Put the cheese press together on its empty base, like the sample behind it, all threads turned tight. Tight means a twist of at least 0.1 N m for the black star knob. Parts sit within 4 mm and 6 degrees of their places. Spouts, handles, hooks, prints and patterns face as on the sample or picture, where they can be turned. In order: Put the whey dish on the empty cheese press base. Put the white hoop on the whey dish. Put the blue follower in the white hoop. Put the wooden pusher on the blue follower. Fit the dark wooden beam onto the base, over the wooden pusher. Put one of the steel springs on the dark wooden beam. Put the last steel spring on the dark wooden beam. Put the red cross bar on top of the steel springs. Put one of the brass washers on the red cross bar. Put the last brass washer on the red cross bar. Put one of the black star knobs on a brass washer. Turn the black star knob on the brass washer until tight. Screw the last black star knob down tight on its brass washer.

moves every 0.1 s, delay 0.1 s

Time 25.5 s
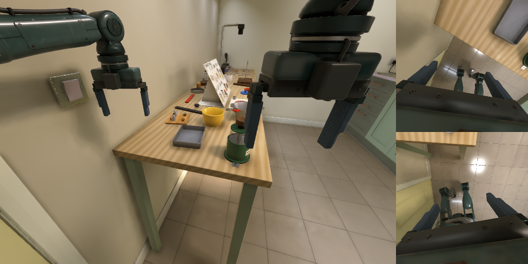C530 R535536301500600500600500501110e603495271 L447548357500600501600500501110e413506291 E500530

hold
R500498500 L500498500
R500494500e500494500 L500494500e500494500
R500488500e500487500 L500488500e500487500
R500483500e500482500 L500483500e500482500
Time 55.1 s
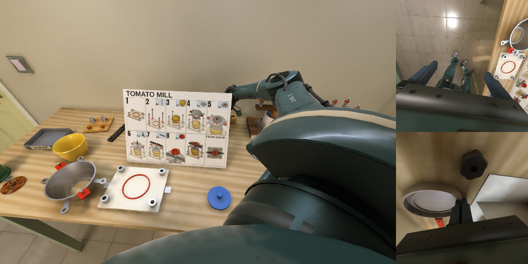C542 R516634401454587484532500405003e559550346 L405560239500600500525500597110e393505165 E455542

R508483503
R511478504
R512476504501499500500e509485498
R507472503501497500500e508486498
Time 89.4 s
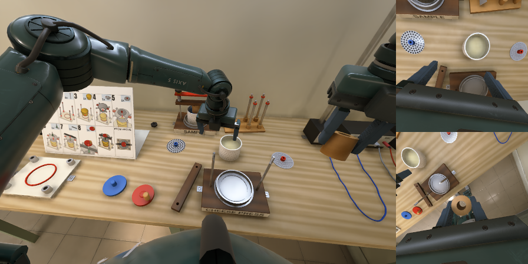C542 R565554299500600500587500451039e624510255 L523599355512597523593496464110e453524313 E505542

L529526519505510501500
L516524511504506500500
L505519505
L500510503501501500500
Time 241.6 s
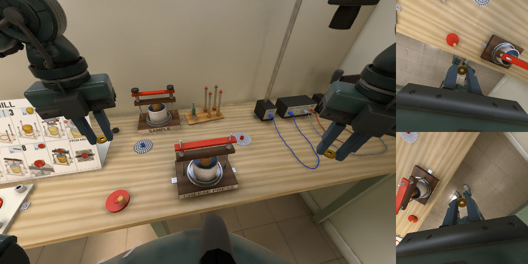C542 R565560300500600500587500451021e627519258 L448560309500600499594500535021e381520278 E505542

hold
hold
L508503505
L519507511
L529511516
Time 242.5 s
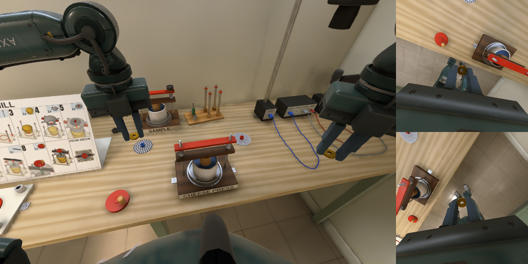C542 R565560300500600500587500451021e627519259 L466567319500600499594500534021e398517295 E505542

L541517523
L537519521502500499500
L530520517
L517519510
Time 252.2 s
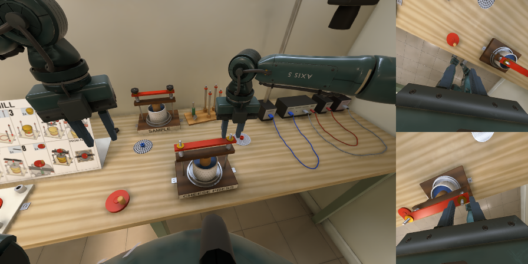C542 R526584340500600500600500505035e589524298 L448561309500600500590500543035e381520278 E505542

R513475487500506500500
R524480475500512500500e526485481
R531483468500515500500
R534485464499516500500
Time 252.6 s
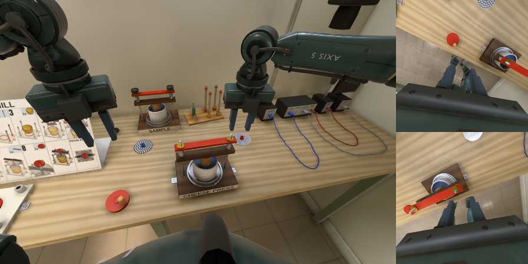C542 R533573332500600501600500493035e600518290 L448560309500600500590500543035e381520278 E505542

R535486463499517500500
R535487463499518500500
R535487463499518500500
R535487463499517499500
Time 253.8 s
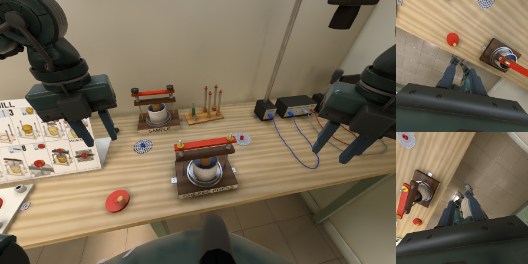C542 R565561300500600500583500444035e627519258 L448561309500600500590500543035e381520278 E505542

B500502501
B500506504
B500511507
B500516509
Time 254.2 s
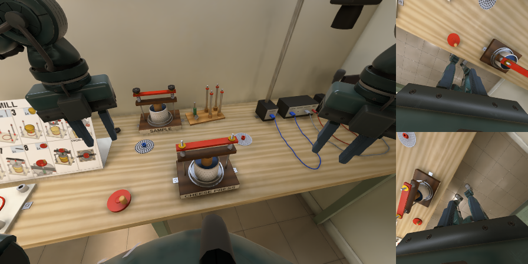C542 R565561300500600500583500444035e626520258 L448561309500600500590500543035e380520278 E505542

B500520511
B499523514
B499526516
B499529518
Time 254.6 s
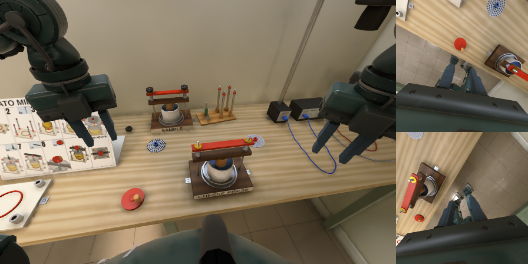C542 R565561300500600500583500444035e627519258 L448561309500600500590500543035e381520278 E505542

B499532519
B499534520
B499536521
B499537522
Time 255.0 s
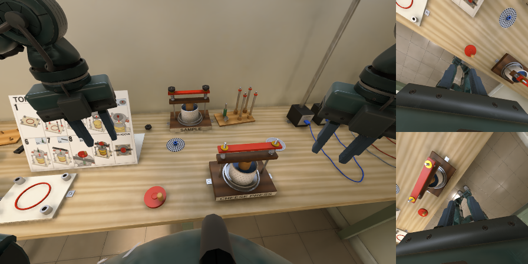C542 R565561300500600500583500444035e627519258 L448561309500600500590500543035e381520278 E505542

L500500500 B499537522
B499536522
R501500500500501500500 B499536522
B499535521
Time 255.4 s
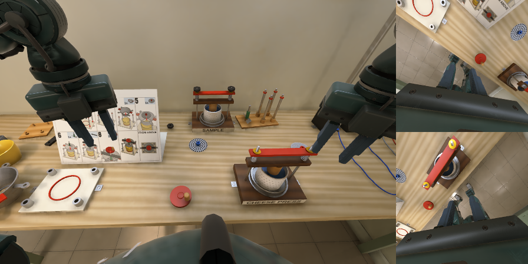C542 R565561300500600500582500443035e627519258 L448561309500600500590500543035e381520278 E505542

B499533520
B499531519
B499529517
B500526515
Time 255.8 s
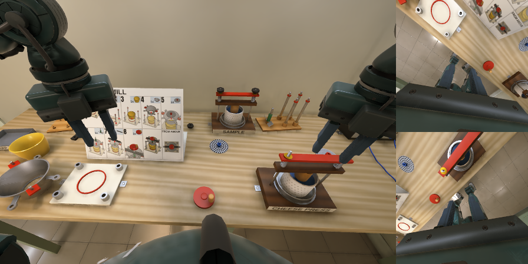C542 R565561300500600500582500443035e627519258 L448561309500600500590500543035e381520278 E505542

B500522513
R500500500 B500518511
B500514508
B500509506
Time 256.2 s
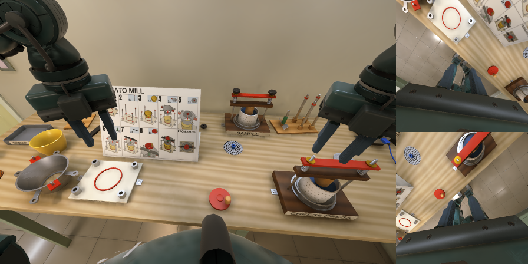C542 R565561300500600500582500443035e627519258 L448561309500600500590500543035e381520278 E505542

B500505503
B501503501
B504505500
B508510500
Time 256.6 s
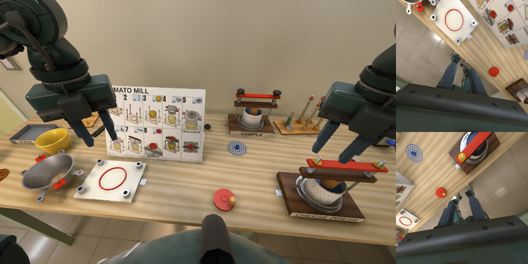C542 R565561300500600500582500443035e626519259 L448560309500600500590500543035e380520278 E505542

B513517500
B518522500
B522527500
B525530500
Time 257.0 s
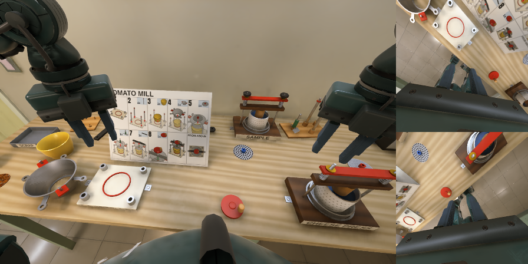C542 R565561300500600500582500443035e627519258 L448561309500600500590500543035e381520278 E505542

B526533501
B527534501
B528535500
B528534500
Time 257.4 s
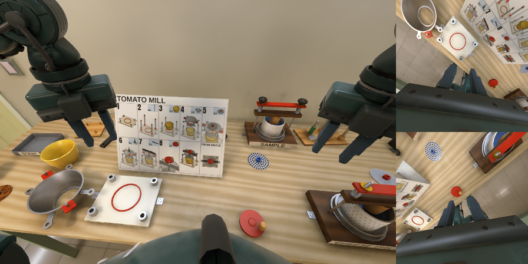C542 R565561300500600500582500443035e627519258 L448561309500600500590500543035e381520278 E505542

B527533500
B525530500
B522527500
B518523500
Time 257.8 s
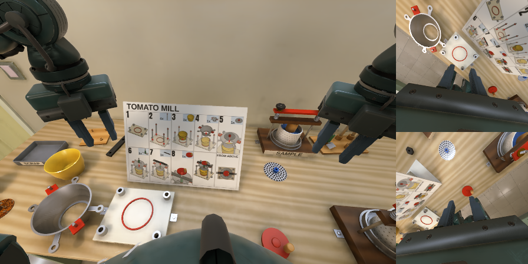C543 R565561300500600500582500443035e628519257 L448561309500600500590500543035e382520276 E505542

B515518500
B510512500
B505506500
hold
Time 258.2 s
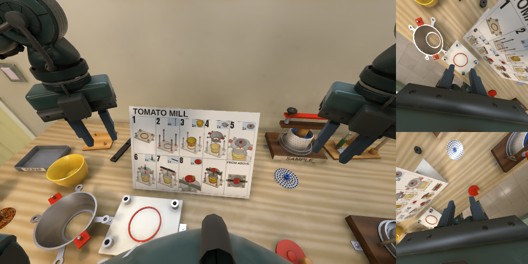C543 R565561300500600500582500443035e627519258 L448561309500600500590500543035e381520277 E505542

hold
hold
hold
hold
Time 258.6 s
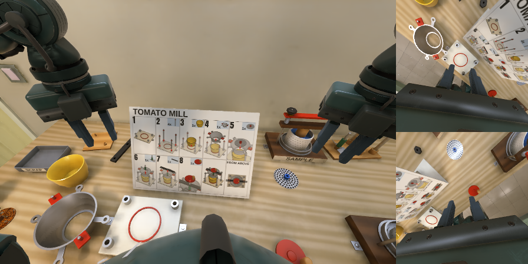C542 R565561300500600500582500443035e627519258 L448561309500600500590500543035e381520278 E505542

L495505508499496499519
L491510517499491499500
L486515525498487498500
L483517531497485498500
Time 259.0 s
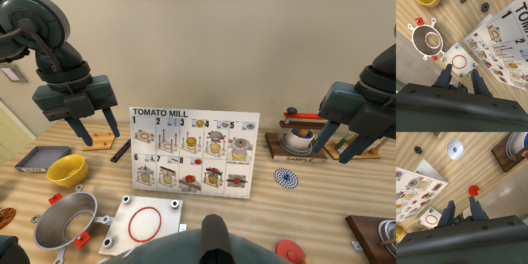C542 R565561300500600500582500443035e627519258 L444564315502600498584499554054e380523278 E505542

L482518534497483498500
L482519534497483498500
L482520534497483499500
L482519533497483499500e505502508
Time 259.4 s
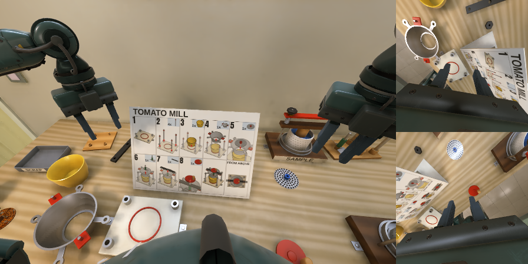C542 R565561300500600500582500443035e627519258 L436573330506600494568501573054e381526280 E505542

L484520534497483499500
L486520534498483499500
L490522534497483500500
L494523535497482500500
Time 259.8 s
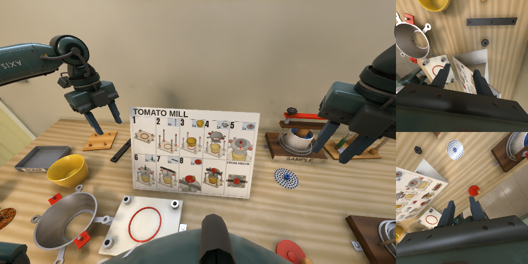C542 R565561300500600500582500443035e627519258 L430582345509599490546504588054e385528286 E505542

L499525535497482500500
L502528535497483501500
L503531533498485500500
L504534530498487499500
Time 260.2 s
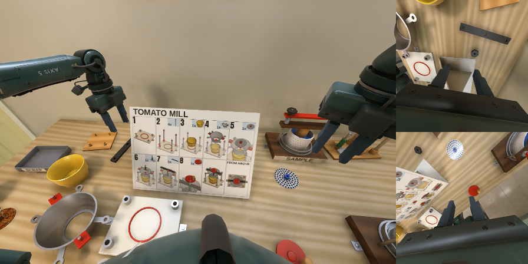C542 R565561300500600500582500443035e627519258 L429594360512599488522509597054e395533297 E505542

L503539524500492498500
L503542516502498497500
L506542507504505497500
L509538501506509498500
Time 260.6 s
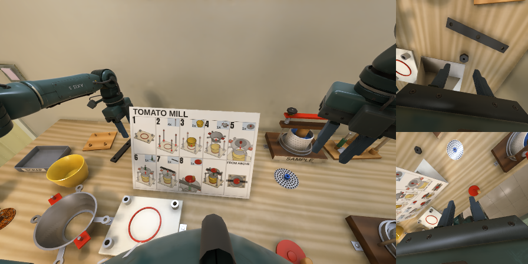C542 R565561300500600500582500443035e627519258 L431612368516598490519507598054e401542302 E505542

L508529498506510499500e498508498
L506519497505508499500
L504510499503504499500
hold
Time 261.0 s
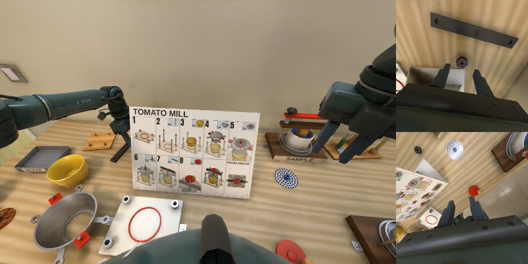C542 R565561300500600500582500443035e627519258 L434622367517598495529500596054e401545302 E505542

L500500500
hold
L500501500
L502509499
L504518499
L504521499500500501500
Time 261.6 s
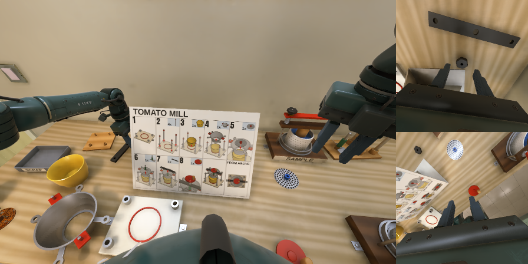C542 R565561300500600500582500443035e627519258 L434624367517598495529500596054e402547302 E505542

L504521499
L503518499
L502515499
L501508500
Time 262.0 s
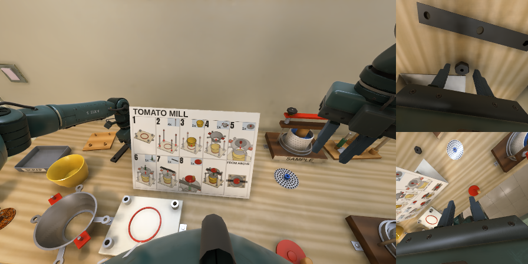C542 R565561300500600500582500443035e627519258 L436633366516599495529500596054e404552303 E505542

hold
hold
L500500500500500500476
hold
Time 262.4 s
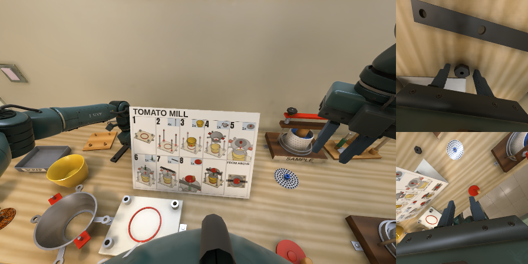C542 R565561300500600500582500443035e627519258 L436634366516599495529500596053e404552303 E505542

hold
L501500499
hold
L500500500
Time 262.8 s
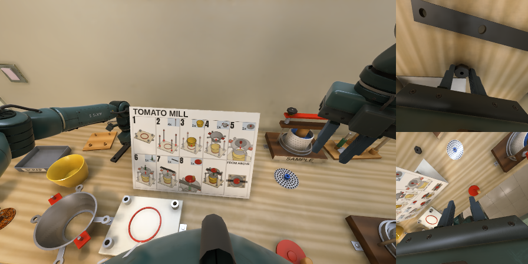C542 R565561300500600500582500443035e627519258 L436634366516599495529500596033e404552303 E505542

hold
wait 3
R500500500500500500519 L498491501
L497480501
L496475501
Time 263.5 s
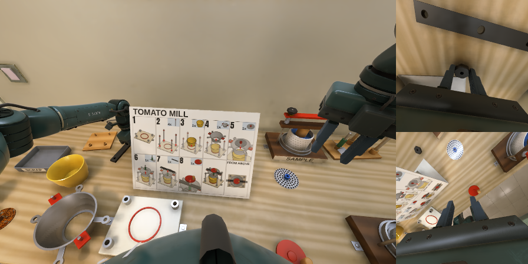C542 R565561300500600500582500443047e627519258 L435630366516599495529500596033e403550303 E505542

R500501501 L495473501499499500500
R499506509500503501500 L490470501497496500500
R499511520499507502500 L485468501494492500500
R498517530498510503500 L480466499491489500500
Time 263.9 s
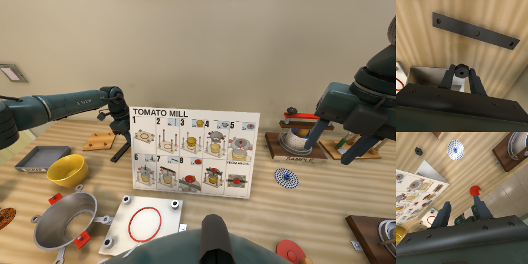C542 R565563304498600499579501439054e626520261 L431617367517598492523504597033e400544302 E505542

R497522538498513503500 L479465497490488500500
R497525541498514503500 L482463492491491500500
R497525543498515504500e487504523 L488461485493497501500
R497525543497515504500 L498463476498505501500e481479485
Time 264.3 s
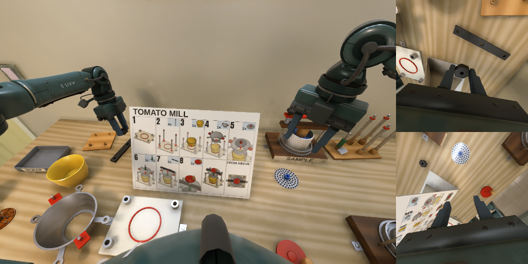C542 R563574321493600496565501424054e621522270 L424601363518597481511517598033e398538300 E505542

R498525543497515503500 L506467471502511500500e476479479
R497526543497515503500 L510473470504515499500
R497526544497515503500 L513478471505517499500
R497526545497514503500 L514479472505518500500
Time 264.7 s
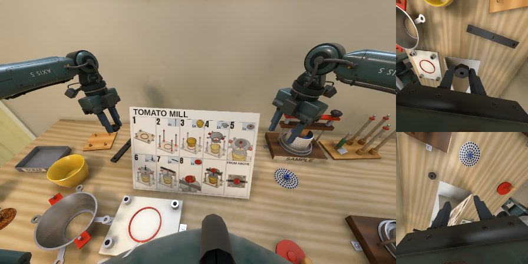C542 R562586340487599492546499411054e612527283 L427588350514598483531511594033e388531291 E505542

R497526544497514503500 L514479472505518500500
R496528541498512503500 L514480471505518500500
R495532538500509503500 L514480471505517500500
R494536533503504502500 L515479472505517500500
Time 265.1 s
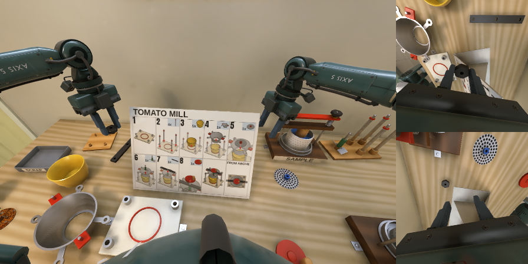C542 R561599358482598491530497405054e600535294 L433579337510599489555504583033e383528284 E505542

R492540527505499501500 L515479472504518500500
R491542519507495500500 L514479472504518501500
R492540513509492499500 L514479472504517501500e497490492
R494531508508493499500 L514479472503517501500
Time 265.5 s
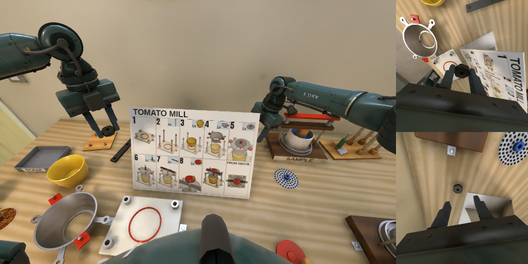C542 R557616367482598499535505407054e592545298 L440570325506600494575500566033e380525279 E505542

R495521505505495500500 L514479472503518502500
R497510503503497500500 L514480472504517502500
L513481474503516502500
L510484478502513502500
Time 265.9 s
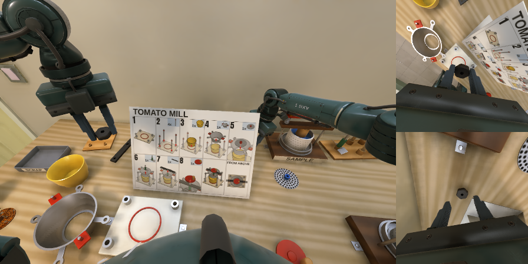C542 R556622368482598503540510409054e592548298 L446561313501600499590499544033e380522278 E505542

R500500500 L508488485501510501500
L504494492500505500500
hold
L500500500500500500500
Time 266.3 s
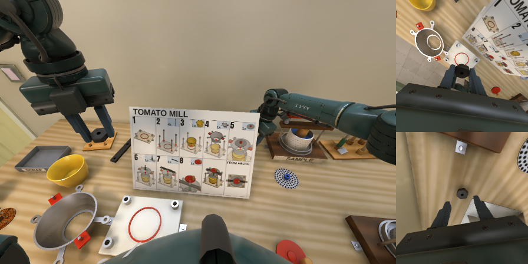C542 R556622368482598503540510409054e592548298 L448558308500600500594500535033e381520278 E505542

hold
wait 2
R498510500
R496520500
R496524500
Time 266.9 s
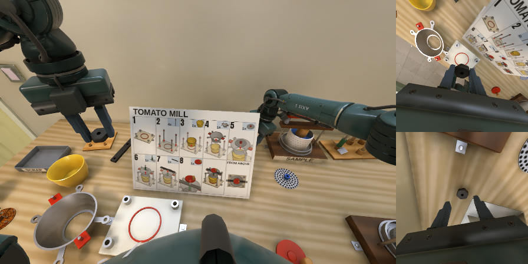C542 R555625368482598503540510409054e590550299 L448558309500600500594500535033e381520278 E505542

R496521501500501500500
R496518501
R497515501
R498509500
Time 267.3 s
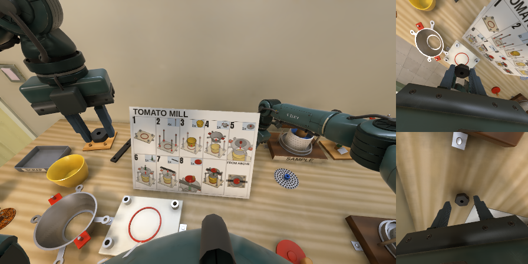C542 R554634368482598503539510408054e586555300 L448558309500600500594500535033e381520278 E505542

R500503500
hold
hold
R500500500500500500476
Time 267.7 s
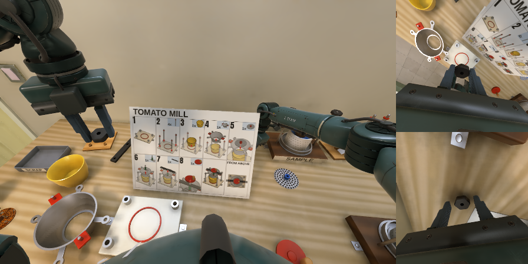C542 R553635368482598503539510408054e586556300 L448558309500600500594500535033e381520278 E505542

hold
R499500499
hold
hold
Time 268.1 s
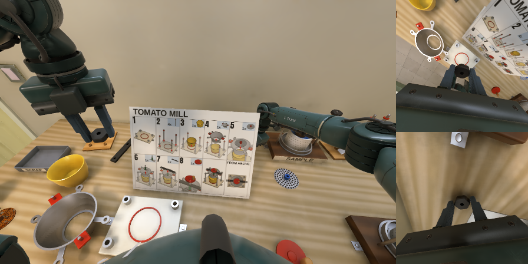C542 R553636368482598503539510409034e586556299 L448558309500600500594500535033e381520278 E505542

hold
hold
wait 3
R502490500
R504481499
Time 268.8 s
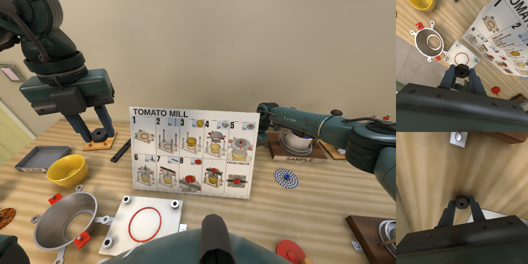C542 R554634368482598503539510408034e587555299 L448558309500600500594500535033e381520278 E505542

R505476499e509483500
R504474499
R505470498497501500500
R505466496495502501500 L500500500
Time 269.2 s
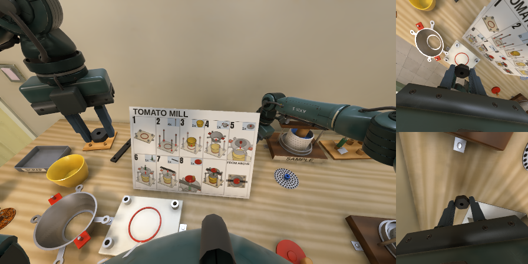C542 R556622367482598502538508408034e591547299 L448558309500600500594500535033e381520278 E505542

R507460494492503502500
R508457490490503502500
R508458483491500501500
R507461476494496501500
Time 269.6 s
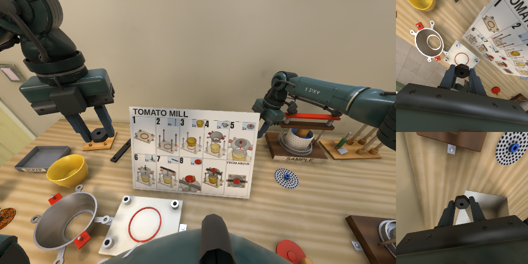C542 R559604363480597490536498407034e594539297 L448558309500600500594500535033e381520278 E505542

R506466470497493500500
R506470466500490499500
R504472464502489498500
R503474462504488498500
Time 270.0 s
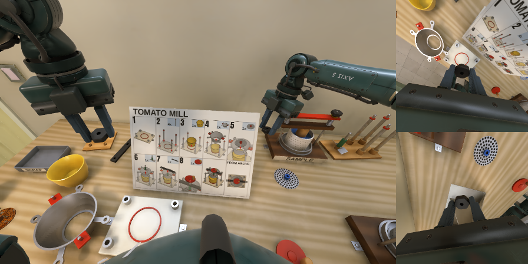C542 R561590349483598487548497412034e606531289 L448558309500600500594500535033e381520278 E505542

R503475462504488498500e525483474
R503476462504488498500
R502476462504487497500
R502476462504487497500
